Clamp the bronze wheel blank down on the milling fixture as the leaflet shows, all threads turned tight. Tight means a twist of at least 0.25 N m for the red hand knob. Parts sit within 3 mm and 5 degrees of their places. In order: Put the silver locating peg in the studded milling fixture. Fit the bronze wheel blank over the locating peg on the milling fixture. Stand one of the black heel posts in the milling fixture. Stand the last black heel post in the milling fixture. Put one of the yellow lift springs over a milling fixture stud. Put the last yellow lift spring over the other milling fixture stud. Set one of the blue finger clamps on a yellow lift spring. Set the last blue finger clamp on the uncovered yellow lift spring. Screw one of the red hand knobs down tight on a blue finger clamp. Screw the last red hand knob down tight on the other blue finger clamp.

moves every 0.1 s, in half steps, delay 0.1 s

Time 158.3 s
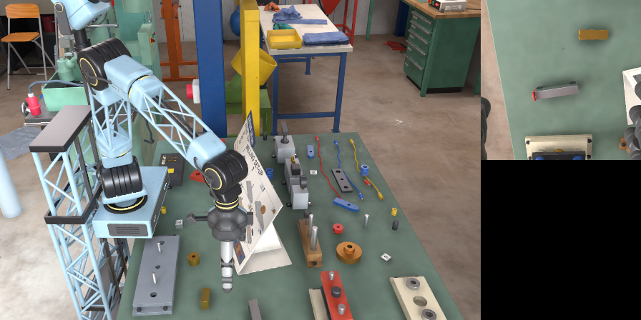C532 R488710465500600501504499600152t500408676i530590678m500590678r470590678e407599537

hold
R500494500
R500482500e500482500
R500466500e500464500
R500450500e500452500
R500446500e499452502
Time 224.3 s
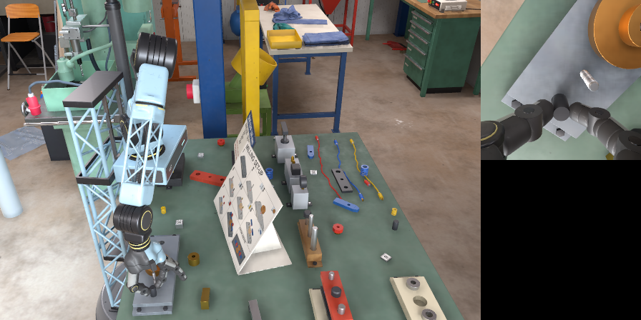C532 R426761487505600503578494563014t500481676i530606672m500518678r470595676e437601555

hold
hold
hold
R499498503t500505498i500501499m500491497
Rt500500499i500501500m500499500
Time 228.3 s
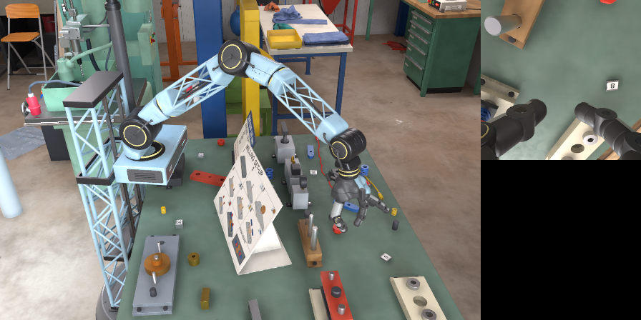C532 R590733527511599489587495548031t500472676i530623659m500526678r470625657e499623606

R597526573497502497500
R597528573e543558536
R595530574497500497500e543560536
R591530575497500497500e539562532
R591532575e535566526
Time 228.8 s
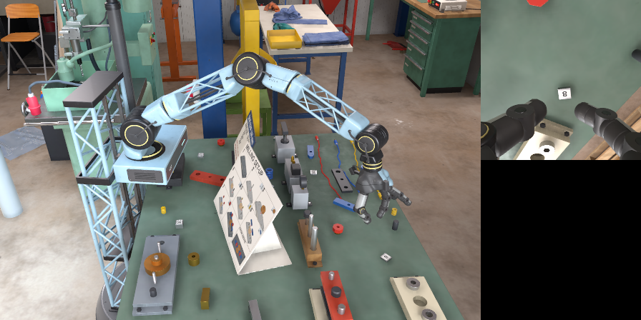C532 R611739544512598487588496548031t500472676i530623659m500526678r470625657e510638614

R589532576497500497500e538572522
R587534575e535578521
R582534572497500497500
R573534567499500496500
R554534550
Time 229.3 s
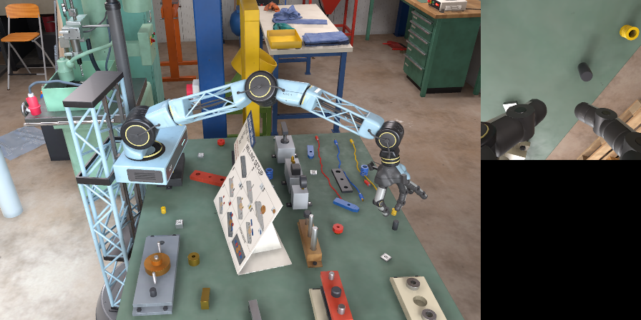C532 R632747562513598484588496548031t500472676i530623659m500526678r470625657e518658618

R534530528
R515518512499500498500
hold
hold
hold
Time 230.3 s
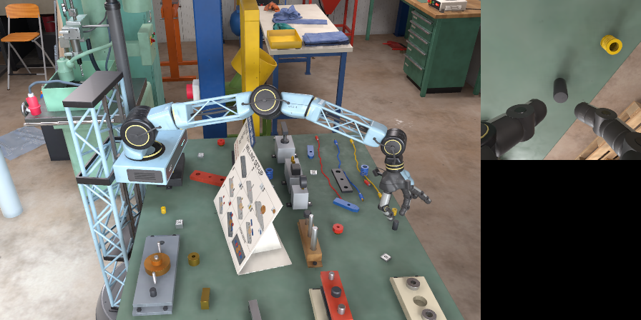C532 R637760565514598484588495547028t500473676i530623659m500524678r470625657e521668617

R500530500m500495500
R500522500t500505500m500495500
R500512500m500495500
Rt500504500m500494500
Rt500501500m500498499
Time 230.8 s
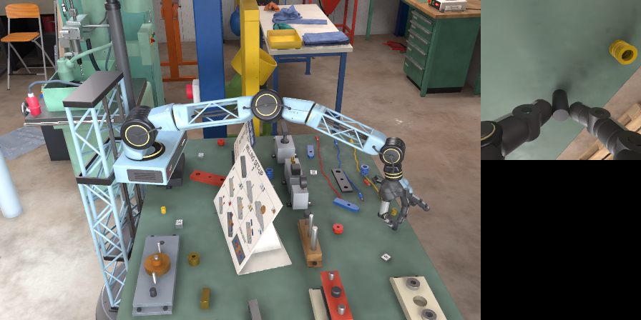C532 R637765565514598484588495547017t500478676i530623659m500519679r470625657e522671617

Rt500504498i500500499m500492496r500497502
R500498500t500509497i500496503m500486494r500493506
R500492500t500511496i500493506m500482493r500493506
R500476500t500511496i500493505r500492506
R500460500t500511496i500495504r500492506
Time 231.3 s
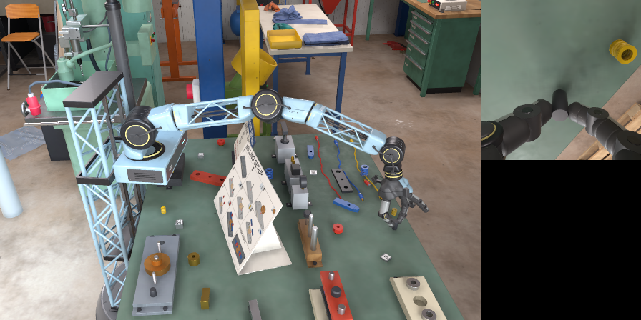C532 R637763565514598484588495547014t500479676i530613667m500517678r470616664e521670617

R500454500i500495503r500492506
R500456500i500493504r500492505
R498474501i500495503r500492505
R498488501i500493504r500492505
Ri500493504r500492505
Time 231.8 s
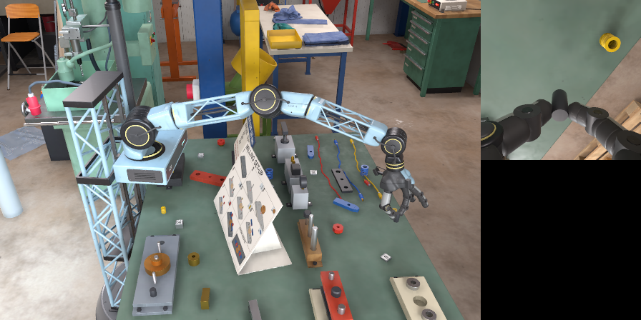C532 R637756566514598484588495547014t500479676i530604672m500517678r470604672e521666617

Rt500512496r500492504
Ri500495502
R495490493
R488472483502504499500t500511496i500497501r500497501
R471454466504508501500i500496502
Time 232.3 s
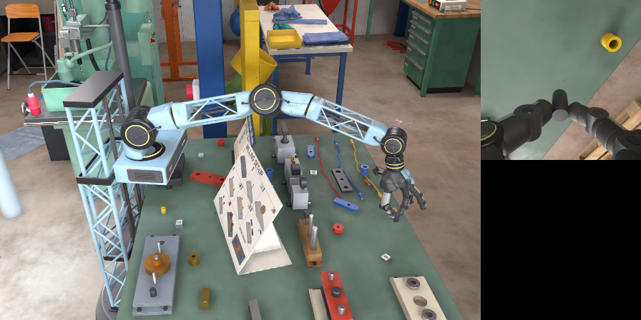C532 R635752564514598484589494546014t500480676i530597675m500517678r470596676e520664617

R450448446505510502500e483446489
R436450430505512502500
R427450422505516502500
R423448422508518504500
R421450422508518504500
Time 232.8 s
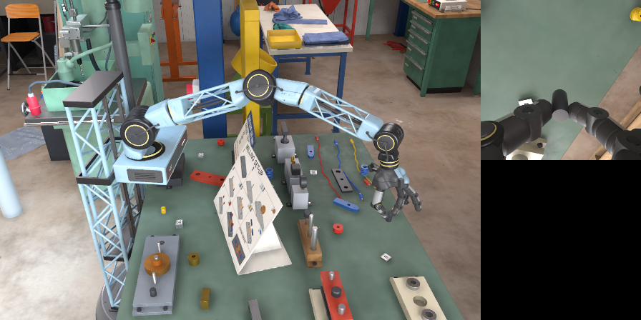C532 R620741548511599487593494536014t500479676i530594677m500517678r470595676e514648612

R421452424508518504500
R418452426506520504500
R416452428506522504500e471454479
R415454429506524504500e472458481
R414454433505526502500
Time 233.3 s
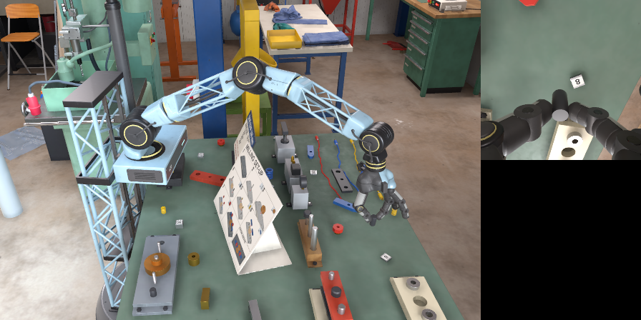C532 R598729528507599492598494516014t500479676i530594677m500517678r470595676e507634606

R410454435505528502500
R405454437508530504500
R404456441508532504500
R403458444506534504500
R399460451506534504500e470464494
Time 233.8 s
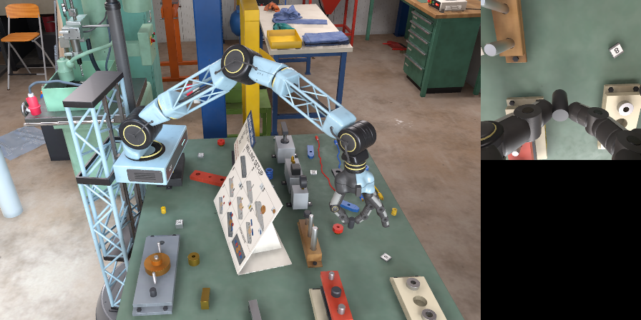C532 R577719515504600495600496492014t500479676i530594677m500517678r470595676e498623601

R396460455506536504500
R394464460506540504500
R392466465504542505500
R389470470504542505500
R387474477504544505500e471464508
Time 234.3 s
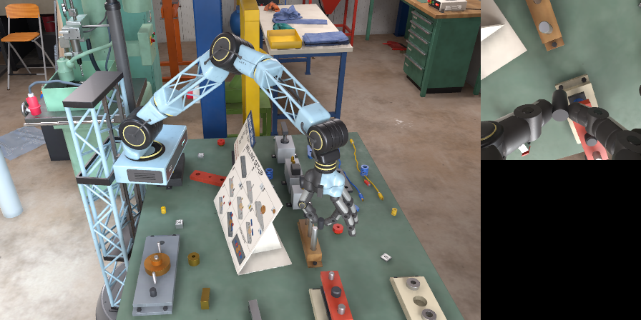C532 R547709504500600499590500456014t500479676i530594677m500517678r470595676e489612600

R383478483504546505500e472466512
R383482489504546505500e472468517
R382488498504546505500
R381494505503548508500
R383498511503550508500
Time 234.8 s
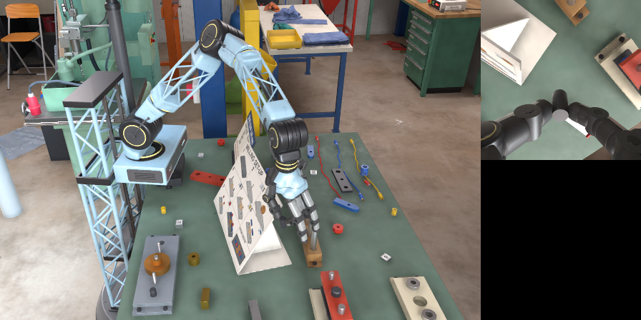C532 R521706503497600503567504426014t500480676i530594677m500517678r470595676e481603604

R383504517503550508500e479476525
R384508521503548508500e484478525
R387516528501548508500e485482529
R388518532501550508500e484482527
R390524536501550508500e488488526
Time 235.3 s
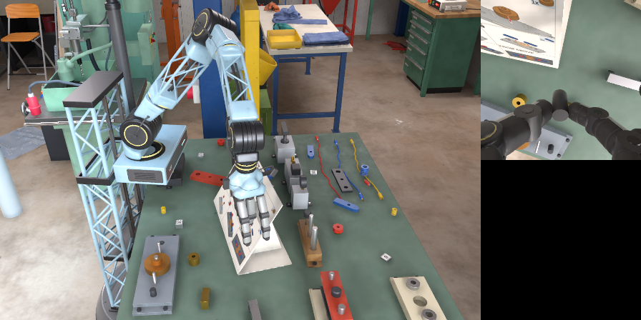C532 R492709509494600506530507405014t500480676i530594677m500517678r470595676e475597610

R392528537501548508500e494490524
R394534543501546508500e497494522
R396536546501546508500
R398540548500546511500
R403544548500546511500
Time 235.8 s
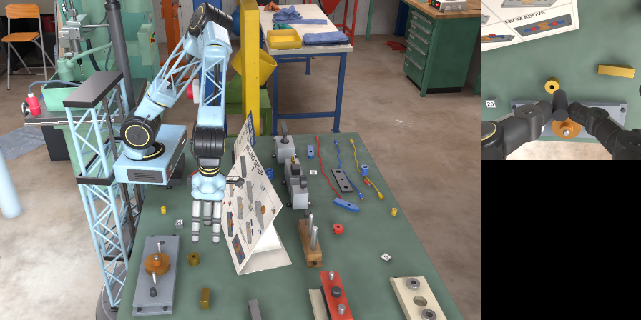C532 R465717519491599509488508401014t500480676i530594677m500517678r470595676e474595615

R405548549500546511500e519514512
R406550551499544509500e524518506
R408554552499544509500
R414558555497542510500
R415562554498542511500
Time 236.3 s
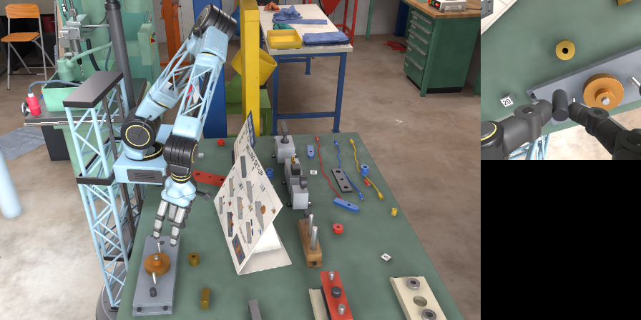C532 R440732534488599512448504415014t500480676i530594677m500517678r470595676e478598616

R419566553498542511500
R424570549499540509500e536538465
R435572545499538509500e536542459
R453566534499530509500e533540456
R475558518498520507500e526534461
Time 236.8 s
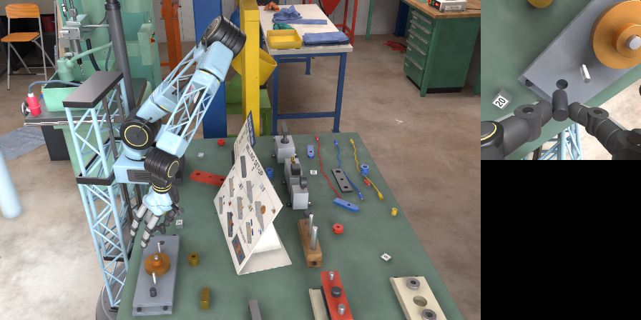C532 R425748544485598515425499434014t500480676i530594677m500517678r470595676e486607607

R489540506e518524472
R496520501
hold
hold
R500498500500502500500
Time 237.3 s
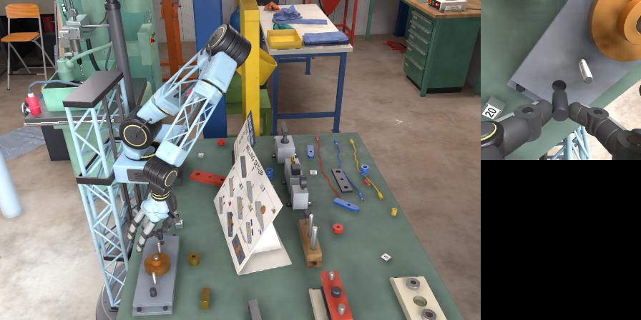C532 R423753545484598515423497437014t500480676i530594677m500517678r470595676e488610603

hold
hold
R502514499498498501500
R504528501
R503528501499500503500t500512495m500484494
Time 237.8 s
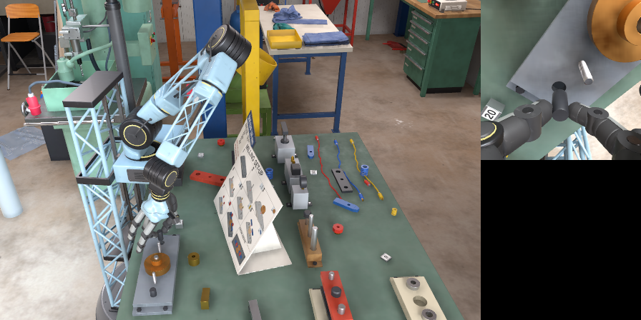C532 R423756545484598515423497437014t500480676i530594677m500517678r470595676e489611602

R502520499
R500516500
R500520500
R500518500
R500512500
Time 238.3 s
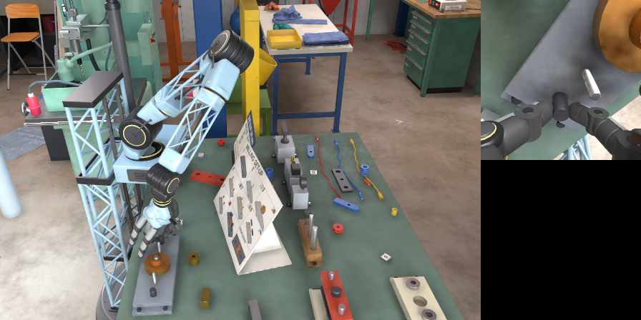C532 R423761545483597515422496437014t500480675i530594677m500517678r470595676e490614599

R500504500
hold
hold
Rt500506498m500491497
R500498500t500499500m500499500
R500496500m500501500
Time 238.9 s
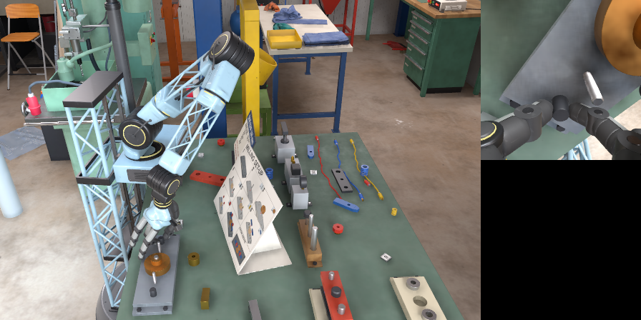C532 R423761545483597515422496437016t500479676i530594677m500518679r470595676e490614598

R500490500m500499500
R500472500m500500499
R503450497499496498500t500500499e490476538
R520430484501486497500t500496500m500504500
R540420469502476495500t500494500i500515492m500507500r500514493
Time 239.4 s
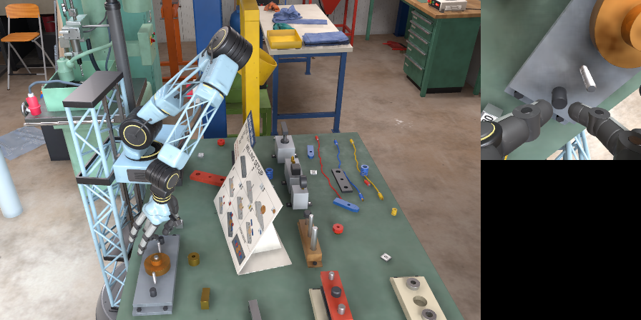C532 R425752544484598514425497434018t500478675i530594677m500519678r470595676e488610605

R560418455504470494500i500522487r500520489
R572422446504468492500i500522486r500520488
R579428443504466492500i500516489r500516489e478476527
R583434442504464492500i500510492r500511491e481480518
R586436443504464492500i500506495r500507494e481484511
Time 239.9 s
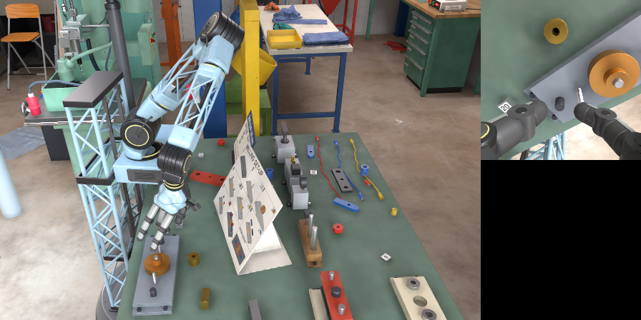C532 R442734531486598512445502416029t500473675i530621660m500525678r470620661e482602614

R591438446503464490500e481484505
R592442449501464491500t500499501i500502498r500502498
R595444451501462491500
R596448453501462491500i500501499r500501499
R598450454503460490500e493496486
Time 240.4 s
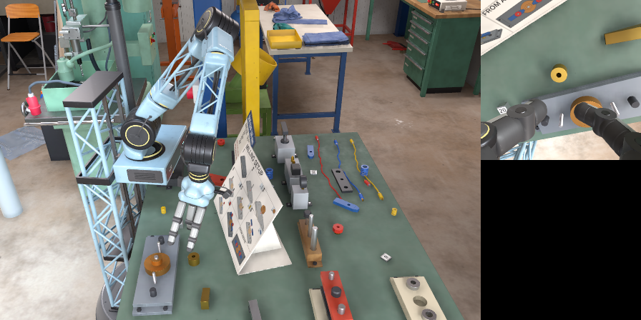C532 R465719518489599510475507403030t500472676i530624657m500525678r470624657e478599615

R602452459501460491500
R605454462501458491500
R607458466501458491500
R607462467501456491500e506508481
R611466472499456492500e513512483
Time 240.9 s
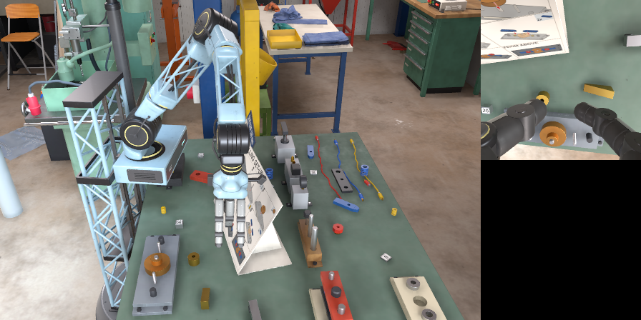C532 R491708509492599508512509401030t500472676i530624657m500525678r470624657e478600610

R613468478499454492500e513514483
R613472484499454492500e512514481
R614478486499454492500e516518479
R619484495499454492500e518520481
R619486499497452492500e519522482
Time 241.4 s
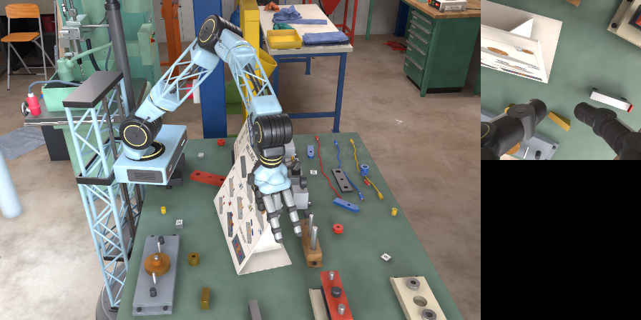C532 R521702505495600505550507414030t500472676i530624657m500525678r470624657e482604606

R617492506497452492500e522526484
R617496513497452492500e523526487
R618504519497454492500e526528489
R617508523497454492500e528530490
R615514530497454492500e528532494
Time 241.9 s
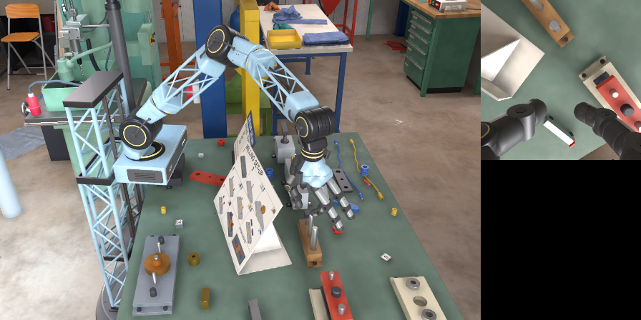C532 R550701508499600502581502442030t500472676i530624657m500525678r470624657e489611602

R614518537495454493500e529532498
R610522545495454493500e529532502
R607526548496454495500e530536506
R602532552496456495500e531536508
R600536557495458493500e530534512
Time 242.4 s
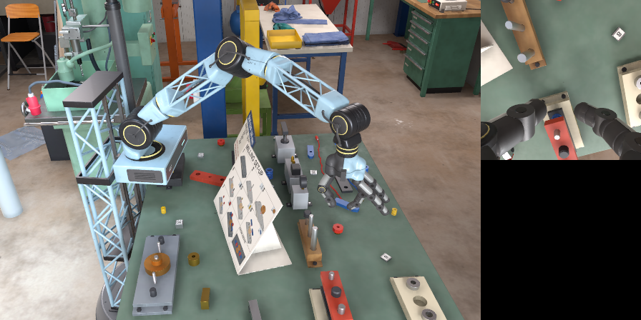C532 R577707519502600500598498478030t500472676i530624657m500525678r470624657e497621602

R597538561494460494500
R593538564494460494500
R590544567494462496500
R585546571494464496500
R582548572494464496500
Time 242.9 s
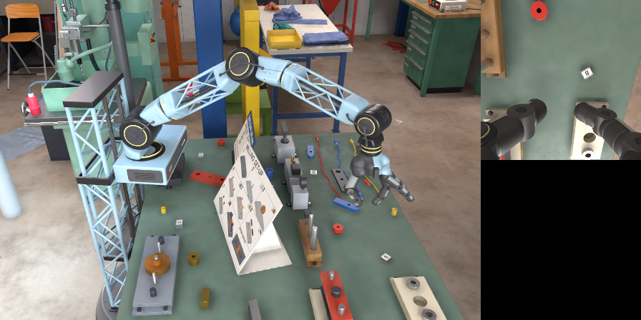C532 R600717535506600496599494512030t500472676i530624657m500525678r470624657e504631606

R580548575494466494500
R577550576494468494500
R574552580494468496500e527544535
R570554581492470496500
R570558581492472496500
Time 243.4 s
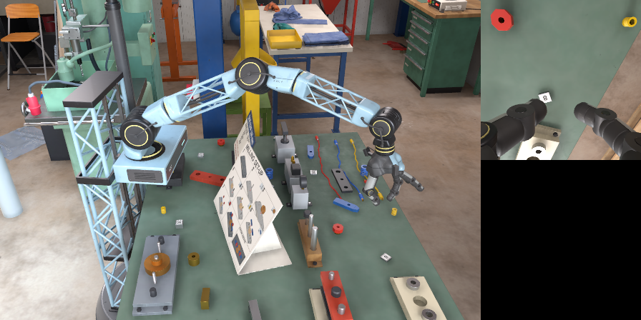C532 R620730554511599493591493540030t500472676i530624657m500525678r470624657e512642614

R566558582492474496500
R564556581494472496500
R560560584494474496500
R557560586492476496500
R552558583492478496500
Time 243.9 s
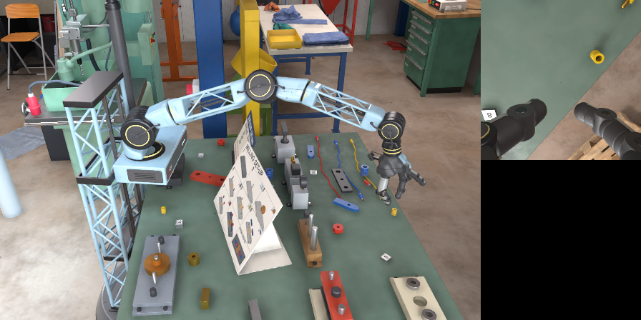C532 R635745575515598490580494560030t500472676i530624657m500525678r470624657e518655621

R544554575494480496500
R532546554496484495500
R520538531497490497500
R507520514e505516513
hold
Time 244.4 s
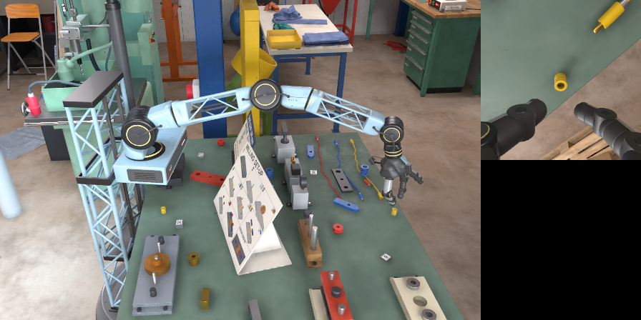C532 R643756587518598488573495569030t500472676i530624657m500525678r470624657e521665626

R500498500
hold
hold
R500500500
R500504500
R499530498
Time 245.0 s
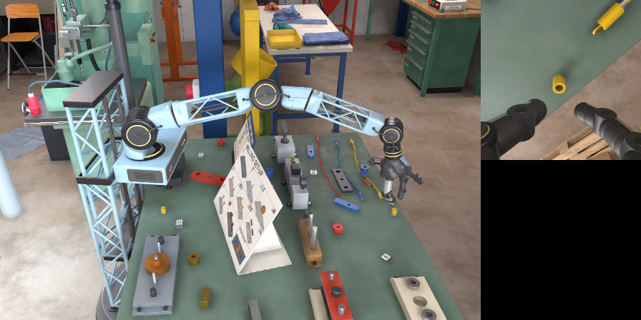C532 R643756587518598488573495569030t500472676i530624657m500525678r470624657e521665626

R499556496t500503500m500498500
R497564497t500506500m500495500
R497550499
R500532500t500506500m500495500
R500520500t500506500m500495500
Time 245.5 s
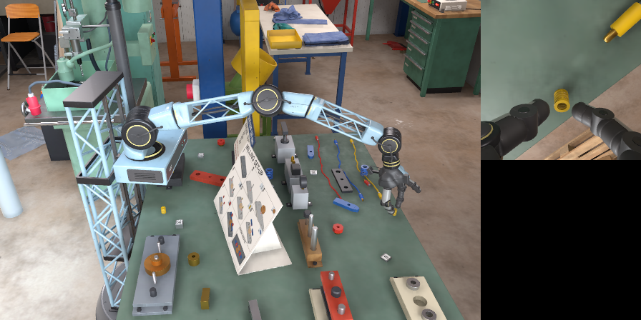C532 R642767587518598488573495569021t500477676i530624657m500521678r470624657e522670626

R500512500t500506500m500495500
Rt500503500m500499500
Rt500503498i500498502m500495498r500499501
Rt500503498i500493506m500493497r500494505
Rt500505498m500492497r500493506
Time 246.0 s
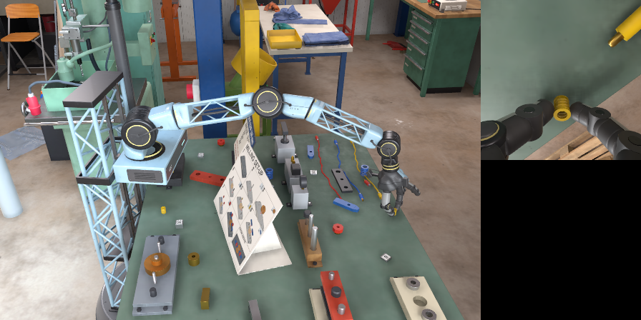C532 R642769587518598488573495569015t500481676i530624658m500519678r470624657e522671626

Ri500492506r500492506
Ri500492506m500493498r500492506
Ri500492506r500492506
R500498500i500492505r500493505
R500492500t500504499i500494504r500493505
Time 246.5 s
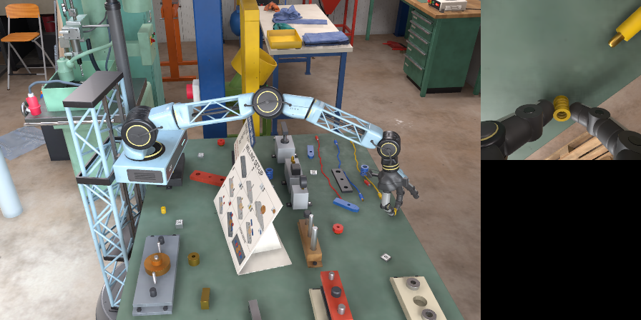C532 R642769587518598488573495569014t500481676i530612667m500518678r470612667e522671626

R500476500
R500462500i500497502r500496502
R500454500
R500458500
R500474500
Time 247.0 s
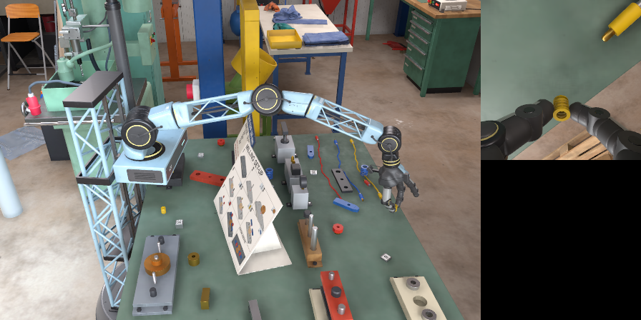C532 R642762587518598488572495569014t500481676i530606671m500518678r470605671e521667626

hold
hold
R491480488
R478458476500502500500
R461442452500504500500e482434502
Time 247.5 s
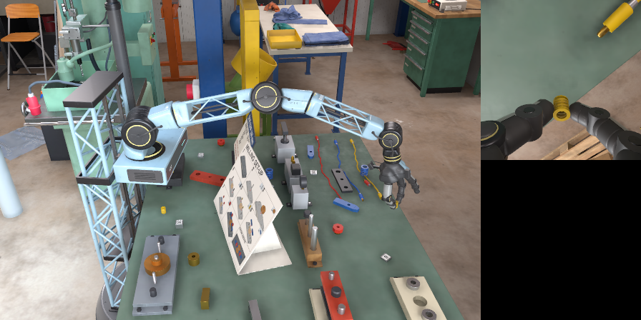C532 R641758586518598488573495569014t500481676i530605671m500518678r470605671e520662626

R444446433
R434452418501504502500
R427454411501506502500
R425458410501506502500
R423462411499506503500
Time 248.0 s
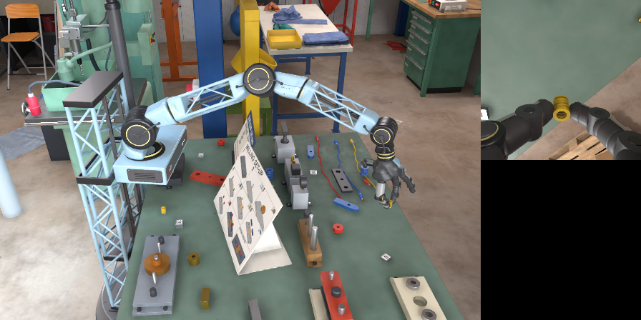C532 R627745568518598488575494566014t500481676i530605671m500518678r470605671e513643622

R420464410498506501500e468440477
R421466412498506501500e468446477
R419468412501508502500e469452473
R417468413501508502500
R415470414501508502500
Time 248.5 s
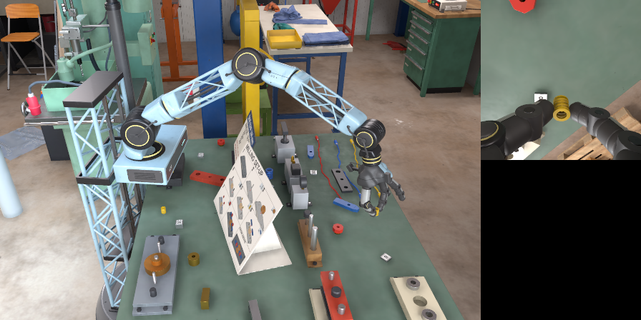C532 R607737546517598487579495562014t500481676i530605671m500518678r470605671e504628615

R414470416498506501500
R412474417499508503500
R411476418501508502500
R407478421501508502500e466464470
R406478423500508500500e465464474
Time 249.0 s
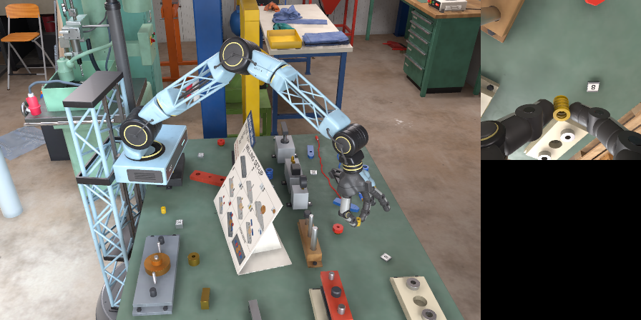C532 R583730523516598486583495556014t500481676i530605671m500518678r470605671e495617607

R402480429500508500500e463464475
R400482430500508500500e460464472
R396484431501508502500e460466472
R396486436501508502500e461468474
R393488441501508502500
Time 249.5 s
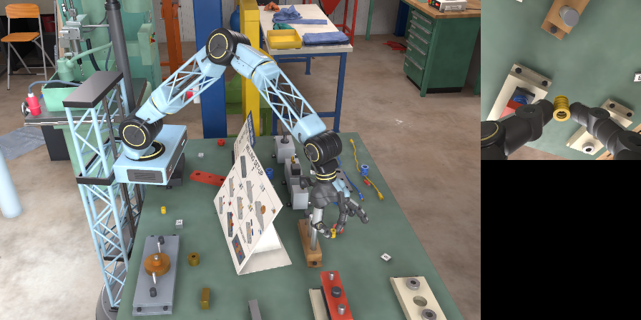C532 R561726507515598485586495551014t500481676i530605671m500518678r470605671e485608600

R390492444500510500500
R388494449500510500500
R386498454500508500500
R385500459499508503500e460474483
R383502464501508502500e461476486
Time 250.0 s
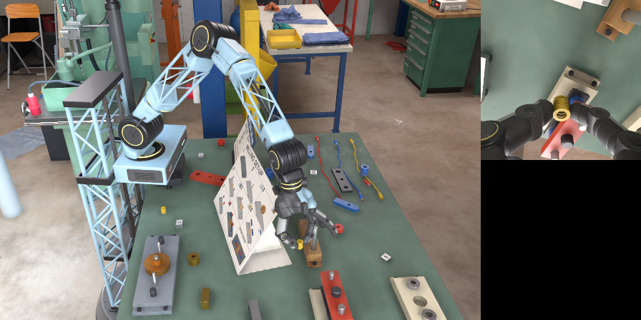C532 R530724493514598484590494544014t500481676i530605671m500518678r470605671e473600594

R381506471501508502500e459476487
R380506474500508500500e454474485
R378510480500508500500e455474487
R380512486500508500500
R378516491501508502500
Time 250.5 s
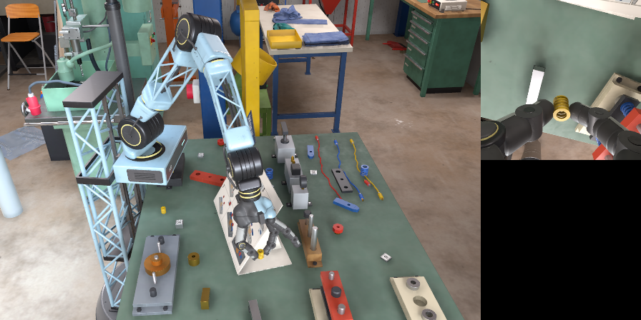C532 R500726487513598483592494538014t500481676i530605671m500518678r470605671e462593590

R379518495501508502500
R379520501501506502500
R379522506498506501500e455480489
R378524510498506501500e456482490
R380526514501506502500
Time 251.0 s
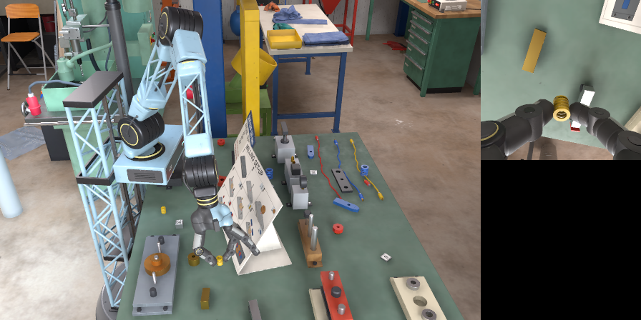C532 R473731487512598482594494533014t500481676i530605671m500518678r470605671e449588587

R383528519501506502500
R382530521501506502500
R382532528500506500500
R388532530500506500500e451490484
R392532531501506502500
